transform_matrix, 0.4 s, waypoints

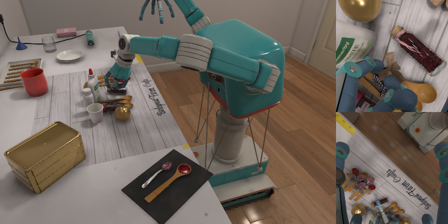R 352 -180 269, 0 0 -100, 0 100 0, 126, tips 0 -73 123, 72 0 123, 0 72 123, -72 0 123. L 591 8 53, 35 -20 -91, -49 -87 1, 73, tips 0 103 101, 23 0 124, 0 17 79, 4 0 114. Camera 656 960 599, -24 -78 -58, -95 30 0
right matrix: -1.000 0.000 0.001 0.352 0.000 1.000 0.002 -0.180 -0.001 0.002 -1.000 0.269; gripper: 0.126; thumb: 0.000 -0.073 0.123; index: 0.072 0.000 0.123; middle: 0.000 0.072 0.123; ring: -0.072 0.000 0.123
left matrix: 0.800 -0.486 0.352 0.591 -0.441 -0.874 -0.204 0.008 0.407 0.008 -0.913 0.053; gripper: 0.073; thumb: 0.000 0.103 0.101; index: 0.023 0.000 0.124; middle: 0.000 0.017 0.079; ring: 0.004 0.000 0.114

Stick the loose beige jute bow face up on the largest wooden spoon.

left matrix: 0.814 -0.456 0.359 0.570 -0.414 -0.890 -0.192 0.070 0.407 0.008 -0.913 0.093; gripper: 0.069; index: 0.022 0.000 0.123; ring: 0.004 0.000 0.115
